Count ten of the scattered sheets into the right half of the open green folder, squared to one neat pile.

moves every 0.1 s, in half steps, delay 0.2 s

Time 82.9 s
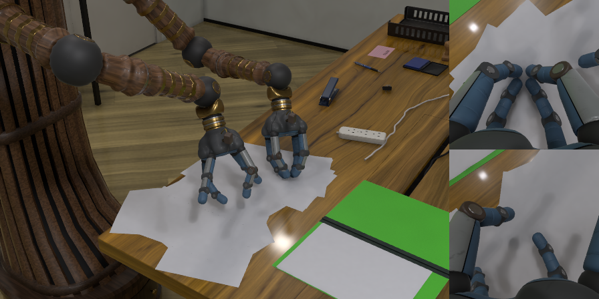C532 R501734572526581448417546531050t500465679i646500658m500535679r356500660e418624545 L541744615510581442441458432016t500517679i517500679m500482678r483500679e470700737

R496510499 L497504501
R488506498r497500497 Lm496497502
R473504497500502500500r496500496 Lm496497502
R451502494r496501496
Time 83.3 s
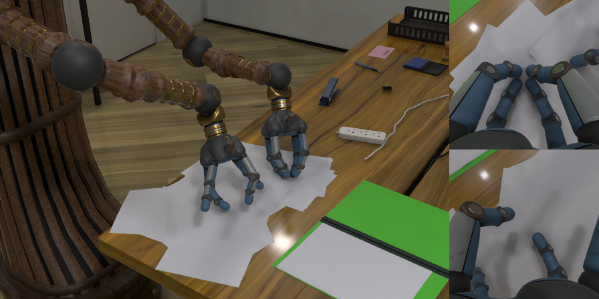C532 R502738572527581449417547531050t500465679i646500658m500535679r356500659e418627546 L541744615510581442441458431015t500517679i517500679m500482679r483499679e470699738

R433500491497504501500r495501495e479494476
R424500488497504501500r495502495e474494472
R422502487499504502500r495502495e472494471
R430500488499504502500r496502495
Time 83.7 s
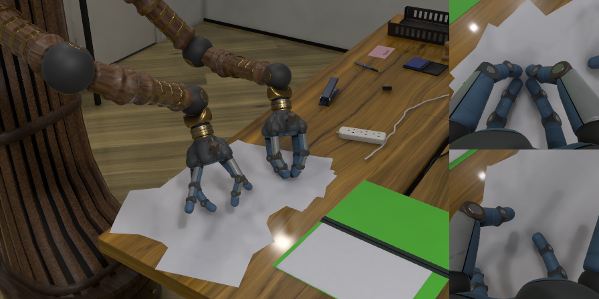C532 R489738570526581448419547533050t500465679i646500658m500535679r354499657e412626540 L541744615510581442441458431015t500517679i517500679m500483679r483500679e470699738

R448500492499504502500
R463492504500502500500 L497500501
R470480519501502496500r498500497 L501494504m496497502
R466472541503502491500r499499498 L505484510m496497502
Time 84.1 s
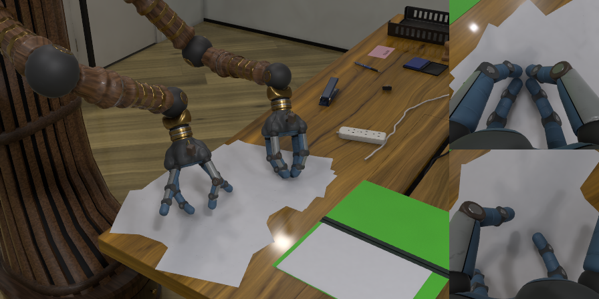C532 R477738569525582448419547536050t500465679i646500658m500535679r354501657e408625535 L541744615510581442441458431015t500517679i517500679m500483679r483500679e470699738

R453470562507500487500r499499499 L508474513r498498501
R441478577508500488500 L507468515m501501500r501503500
R440488581508500488500 L508466513m503502498r502504499
R439496583510502491500r495500496 L511468512m504503498e519484507
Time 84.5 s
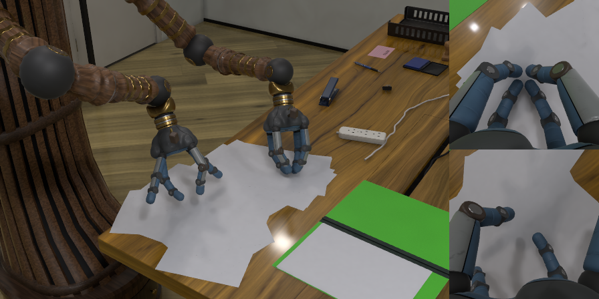C532 R469732579531581451423552538050t500465679i646500658m500535679r357500660e405625533 L542740617510581442441458431018t500517679i517500679m496480681r480496680e471698739

R439502583510502491500 L514468509e521480507
R440504581510500491500r497500497 L517468506e523480502
R438506580510500491500 L518470502e524480498
R438508580510500491500 L520472498e525480494
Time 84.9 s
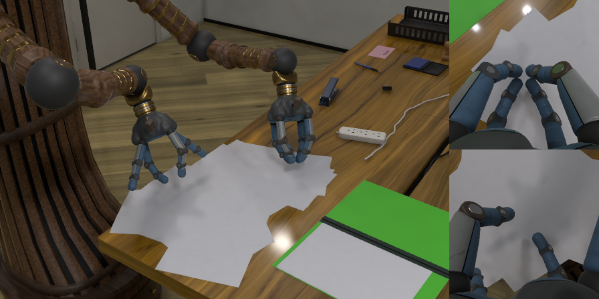C532 R456732598537582457428555542050t500465679i646500658m500535679r354500657e406632535 L545733619510581442441458431015t500517679i517500679m500482679r482499679e474695741

R436512579508500490500 L523472495e527478490
R436524575506502489500 L524474493e527476488
R437540565505502487500 L524474493e525476488
R456554542499500485500r501500501 L520476490e524480487
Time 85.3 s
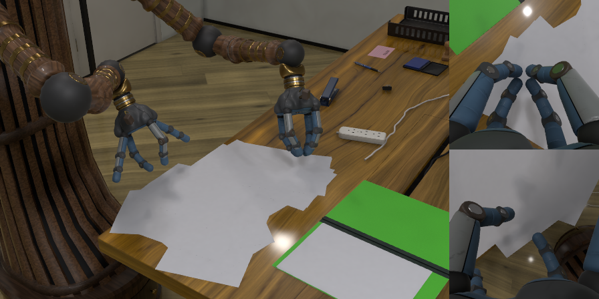C532 R443734616544582462433558546050t500465679i646500658m500535679r353500657e410644543 L551727619510581442441458431015t500517679i517500679m500483679r482499679e479691740

R485564512493498485500 L520478492e521482488
R506558494494500487500 L515484495e516486491
R510536489494500492500 L510488497e511490493
R507518492 L503494497e506494496
